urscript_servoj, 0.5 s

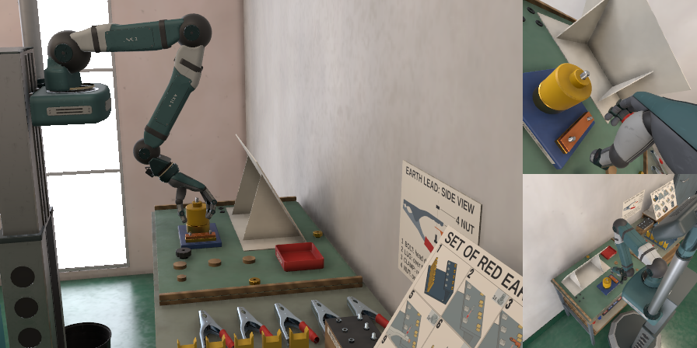R joints 11 76 134 -73 -21, 379 -59 110, 9 -24 -97, 99 10 6, 55, tips 15 12 124, 24 82 125, 6 82 125. Torso joints 903. Base. Camera 236 -1801 685, 18 95 -25, 98 -19 -1
servoj([0.1891, 1.3235, 2.3430, -1.2716, -0.3655])
rq_move(109)
set_thumb([0.015, 0.012, 0.124])
set_index([0.024, 0.082, 0.125])
set_middle([0.006, 0.082, 0.125])
set_torso([0.903])
set_base([0.000, 0.000, 0.0000])

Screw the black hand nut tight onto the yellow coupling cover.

servoj([0.3661, 1.3954, 2.2903, -1.2277, -0.1360])
set_thumb([0.014, 0.011, 0.124])
set_base([0.000, 0.000, -0.0004])
